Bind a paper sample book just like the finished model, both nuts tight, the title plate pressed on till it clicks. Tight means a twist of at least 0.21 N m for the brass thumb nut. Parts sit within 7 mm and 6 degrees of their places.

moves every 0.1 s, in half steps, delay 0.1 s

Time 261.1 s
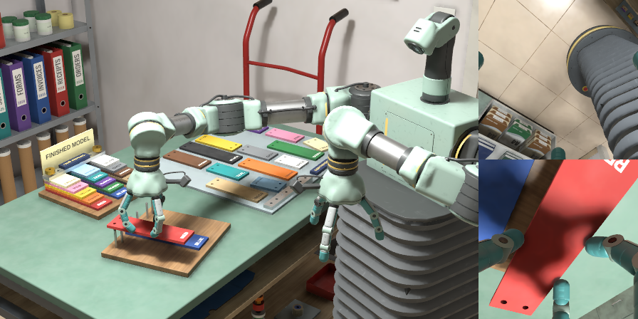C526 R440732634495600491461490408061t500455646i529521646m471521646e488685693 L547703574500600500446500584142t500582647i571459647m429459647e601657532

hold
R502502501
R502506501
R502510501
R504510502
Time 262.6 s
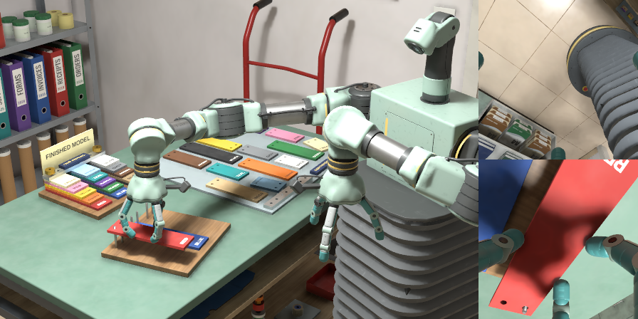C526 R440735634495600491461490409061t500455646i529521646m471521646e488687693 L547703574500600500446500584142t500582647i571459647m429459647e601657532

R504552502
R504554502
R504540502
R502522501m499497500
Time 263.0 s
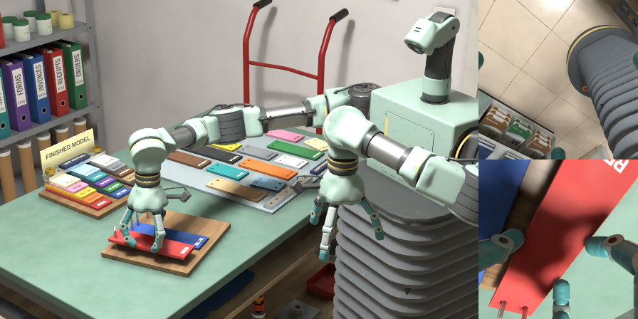C526 R440744634495600491461490409062t500455646i529521646m471521646e489693693 L546703574500600500446500584142t500582647i571459647m429459647e601657532

R502508501t500504500i503498500m496498500
R502502501t500499500i508501501m491501500
R504500502t500497500i511503501m488503500
Rt500497500i510503501m490503501
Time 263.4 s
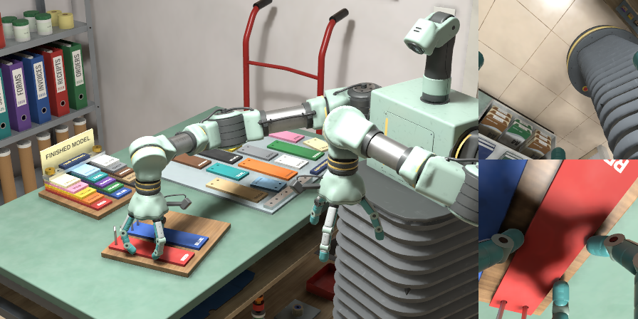C526 R440746634495600491461490409068t500455647i534521646m466521646e489694693 L547703574500600500446500584142t500582647i571459647m429459647e601657532

hold
Rm498501500
hold
R504492502t500498500
R504470502
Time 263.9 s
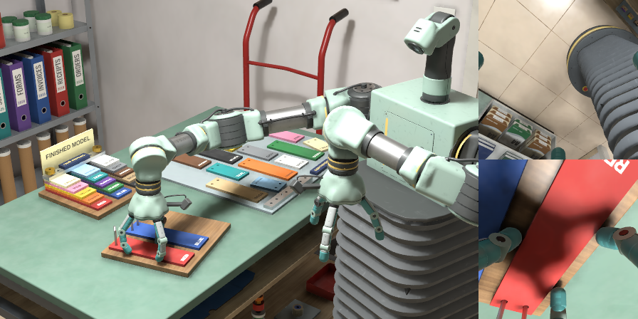C526 R440746634495600491461490409079t500453647i542524647m458524647e489694693 L547703574500600500446500584142t500582647i571459647m429459647e601657532

R504440502t500499500
R502416501
R505408509
R510416539t500501500
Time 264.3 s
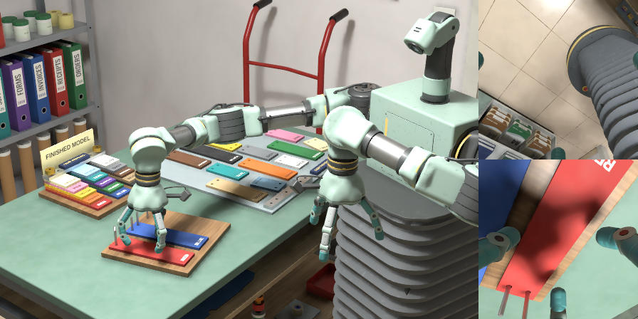C526 R440737634495599491461490409081t500451647i542524647m458524647e488687693 L546703574500600500446500584142t500582647i571459647m429459647e601657532

R519430578501502498500
R525456621501506498500
R531478648501506498500t500499500
R534494662501506498500t500499500
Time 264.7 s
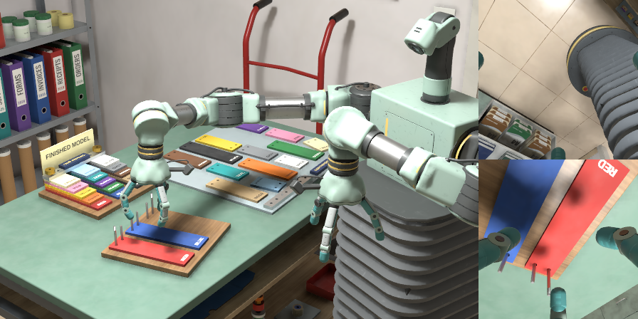C526 R443726648495600492459490409080t500452647i542524647m458524647e488683712 L547703574500600501446500584142t500582647i571459647m429459647e601657532

R535498664501506498500
R535498663501506498500
R536498661501508498500m499500500
R536498661503506497500
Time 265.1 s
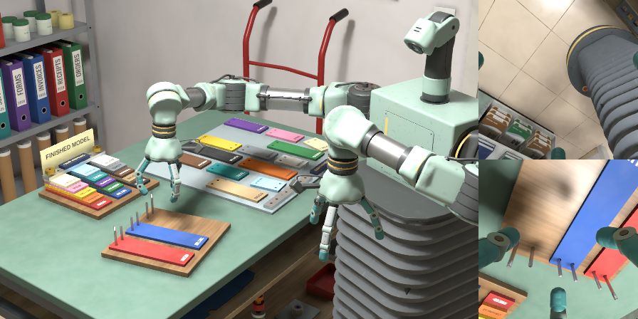C526 R449726677495600492456491411081t500451647i542524647m458524647e495684739 L546703575500600500446500584142t500582647i571459647m429459647e601657532

R536498661503506497500
R534498662503506497500
R534496662501506498500i501501500m499501500
R534496660501508498500
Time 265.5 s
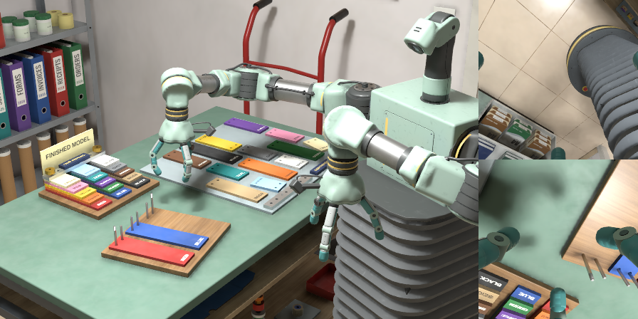C526 R454726705496600494452492413081t500451647i542524647m458524647e507683760 L546703575500600500446500584142t500582647i571459647m429459647e601657532

R536496661
R536498661503506499500
R536496661503506499500
R534496660503508499500
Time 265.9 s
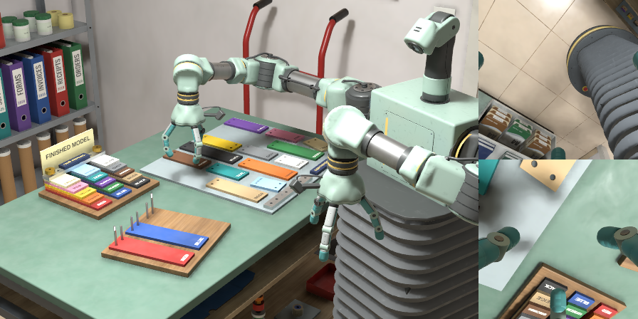C526 R460726734496600494449493414082t500451647i542525647m457525646e523681776 L546703575500600500446500584142t500582647i571459647m429459647e601657532

R534496660503508499500t500499500i501500500
R534498662503508499500
R535502658503506499500
R531520637e547496527
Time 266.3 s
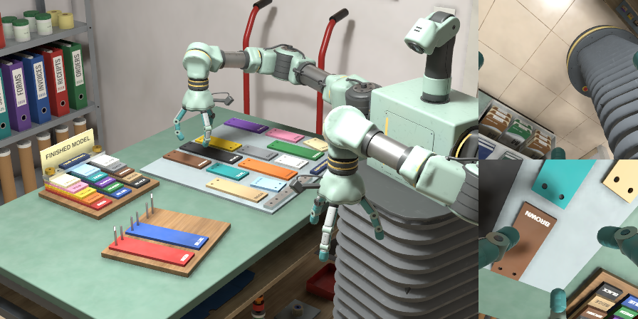C526 R466726762497600495445494417083t500451647i543525647m457525646e537678785 L546703575500600500446500584142t500582647i571459647m429459647e601657532

R525540606500504500500
R515562563
R507566529
R504548506
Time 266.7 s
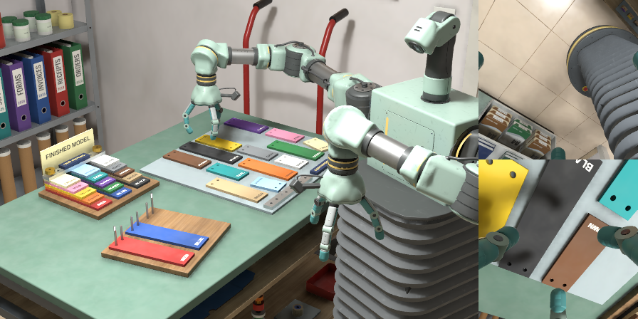C526 R470734780497600495443494418083t500450647i543525647m457525646e542679787 L546703575500600500446500584142t500582647i571459647m429459647e601657532

hold
R503502499502500501500
hold
hold
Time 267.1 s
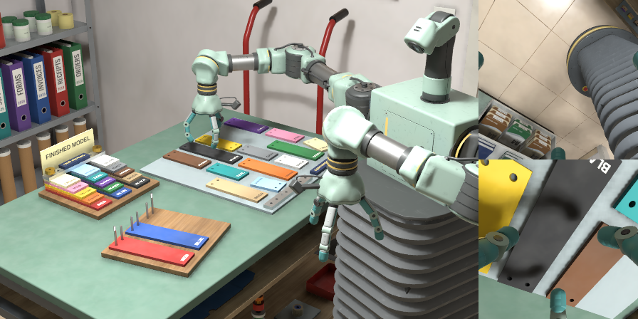C526 R470739780497600495443494418083t500450647i543525647m457525646e542679787 L546703574500600500446500584142t500582647i571459647m429459647e601657532

R503518499
R503538497
R503552497
R503546499
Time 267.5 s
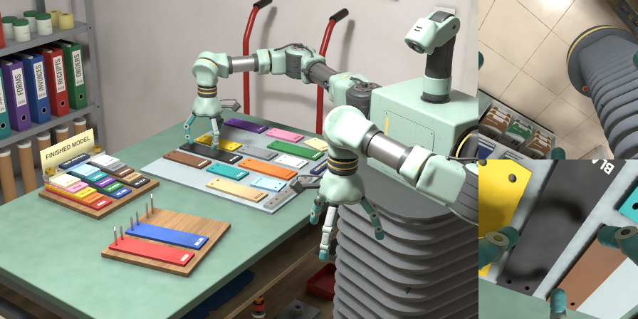C526 R470743780497600496443495418083t500450647i543525647m457525646e542680787 L546703575500600500446500584142t500582647i571459647m429459647e601657532

R503532499
R503516499
R503504499
hold
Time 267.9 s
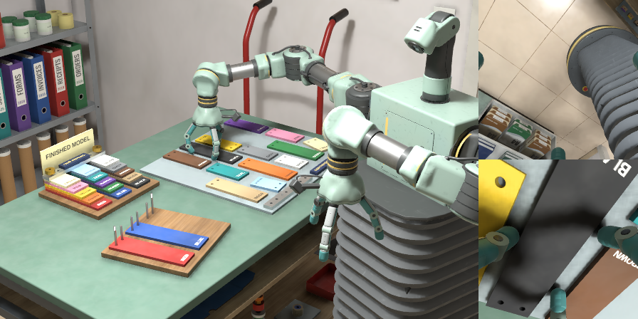C526 R470749780497600496443495418083t500450646i543525647m457525646e542680787 L546703575500600500446500584142t500582647i571459647m429459647e601657532

hold
Rt500508500i493496500m507496500
Rt500512500i490494500m510494500
Rt500512500i490494500m510494500
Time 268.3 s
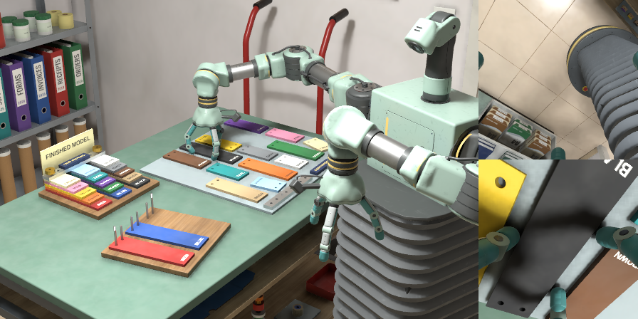C526 R470749780497600496443495418073t500454647i538522647m462522647e542680787 L546703575500600500446500584142t500582647i571459647m429459647e601657532

Rt500501500i499499500m501499500
Rt500504499i496497499m503497499
Rt500506498i494495497m506495498
Ri494495498
Rt500511498i492494498m508494498
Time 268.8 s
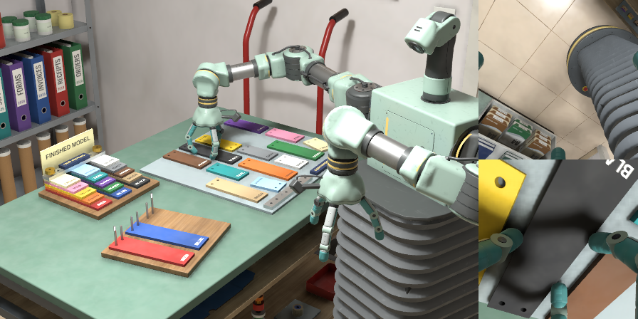C526 R470749780497600496443495418066t500454646i533521645m467520646e542680787 L546703574500600500446500584142t500582647i571459647m429459647e601657532

Rt500511499
hold
hold
hold
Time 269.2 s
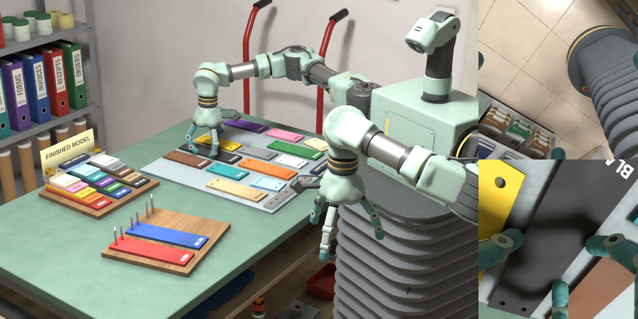C526 R470749780497600495443494418063t500455647i530520645m469520645e542680787 L547703575500600500446500584142t500582647i571459647m429459647e601657532

R503494499t500509499i498495500m503495500
R503486499m502496500
R503464499t500508499i499496500m501496500
R503438499m501497500
R503418499t500507499i499497499e498496499
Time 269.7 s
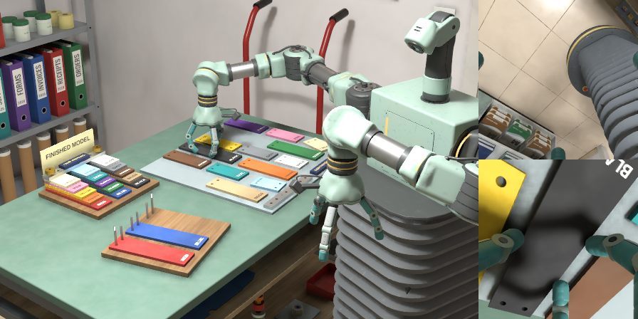C526 R470746780497600495443495418063t500455647i530521646m470521646e542679787 L546703575501600500446500584142t500582647i571459647m429459647e601657532

R503412497m500497499
R500410485i500497499
R498414464500498500500t500506499i500496500
R492436421500496500500m500497500
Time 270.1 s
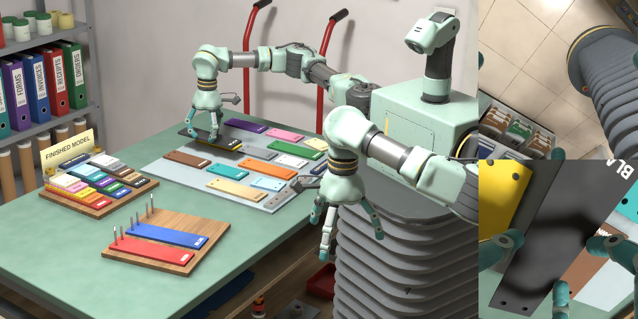C526 R470731779497600495443494418063t500455647i530521645m470521645e542678787 L547703575500600500446500584142t500582647i571459647m429459647e601657532

R487464382500494500500
R484486354500492500500
R483494345497492501500
R486496344497492501500
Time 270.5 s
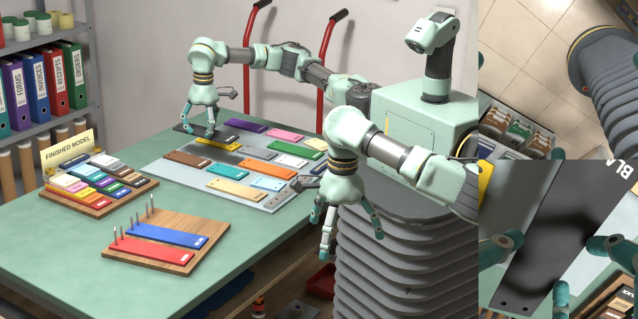C526 R467725759497600496446495416063t500456646i530521646m470521646e534679783 L546703574500600500446500584142t500582647i571459647m429459647e601657532

R485496346497492501500
R485496346497492501500
R483496345497492501500
R483496345497492501500
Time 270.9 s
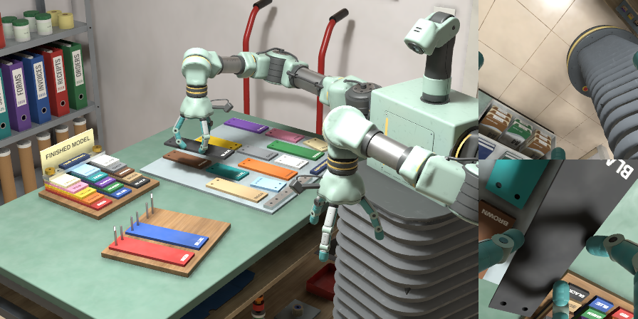C526 R464725732496600494450493413063t500456646i530521646m470521646e520682774 L546703575500600500446500584142t500582647i571459647m429459647e601657532

R483496345497490501500e413514413
R485496346497490501500e416510406
R485496346497490501500e418504396
R485496346497492501500e425508390
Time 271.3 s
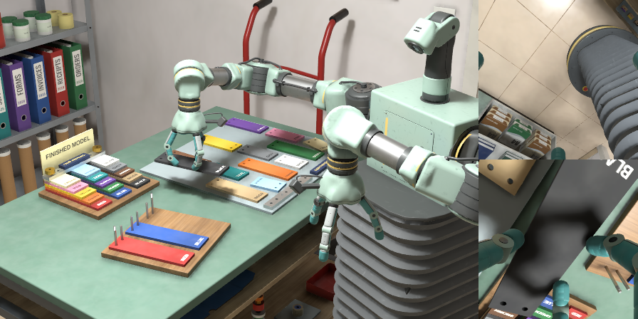C526 R460725705496600493455492411063t500456646i530521646m470521646e506684758 L546703574500600500446500584142t500582647i571459647m429459647e601657532

R484496348497492501500
R485498355497494501500
R487504371499494502500
R494518413499496502500
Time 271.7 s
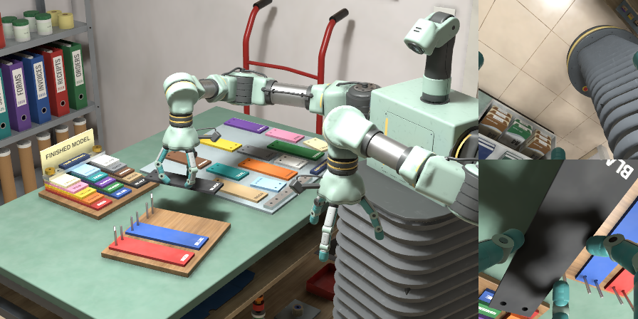C526 R457725678497600492459491409063t500456646i530521646m470521646e495685738 L546703574500600500446500584142t500582647i571459647m429459647e601657532

R499528456
R502524490
hold
hold
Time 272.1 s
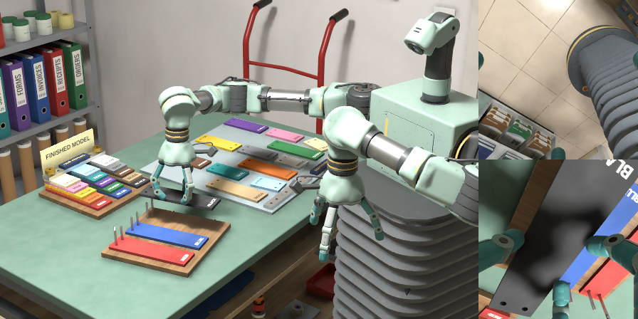C526 R456730670496600492461491408063t500456646i530521646m470521646e493687734 L546703574500600500446500584142t500582647i571459647m429459647e601657532

hold
hold
R503500499
R502502501
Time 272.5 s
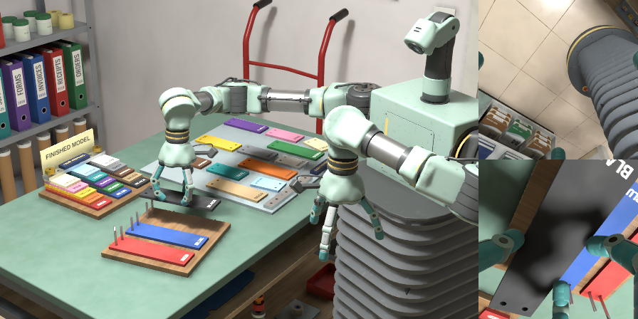C526 R456730670496600491461491408063t500456646i530521646m470521646e493687734 L546703574500600500446500584142t500582647i571459647m429459647e601657532

R504504502
R504504502
R504504500
R503504499
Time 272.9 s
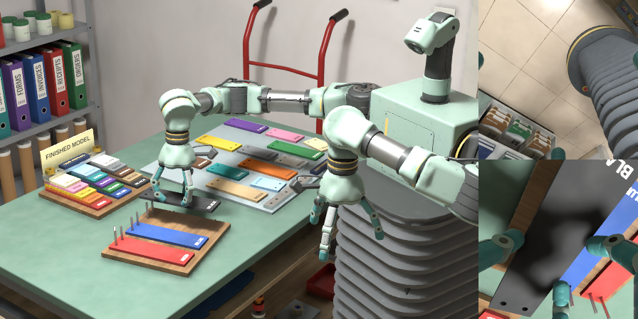C526 R456731670496600491461491409063t500456646i530521646m470521646e493688734 L546703574500600500446500584142t500582647i571459647m429459647e601657532

hold
hold
hold
R504500502
R504504502
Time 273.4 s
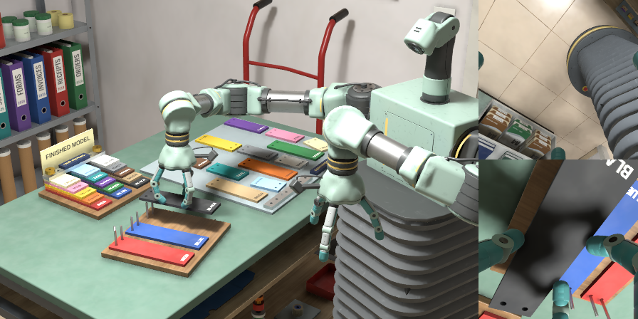C526 R455732670496600491461491409063t500456646i530521646m470521646e493688734 L546703574500600500446500584142t500582647i571459647m429459647e601657532

R504508502
R504508500
R503508499
R503506499
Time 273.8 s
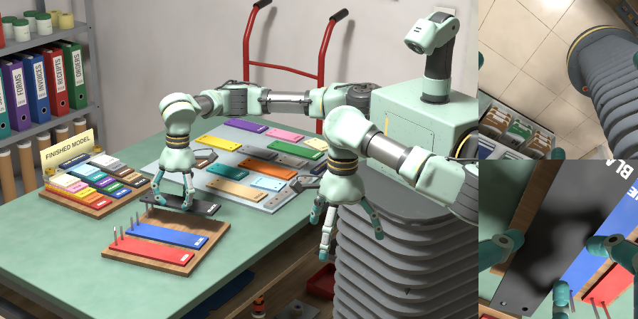C526 R456734670496600491461491408063t500456646i530521646m470521646e493690735 L546703574500600500446500584142t500582647i571459647m429459647e601657532

hold
hold
hold
R504516500
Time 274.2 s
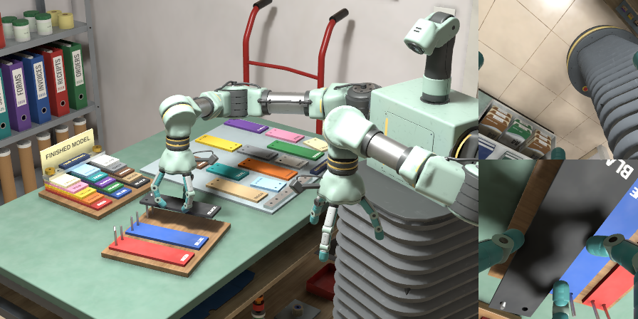C526 R456735670496600491461491408063t500456646i530521646m470521646e493690735 L546703574500600500446500584142t500582647i571459647m429459647e601657532

R503536499
R504554502
R502554501
R503542499
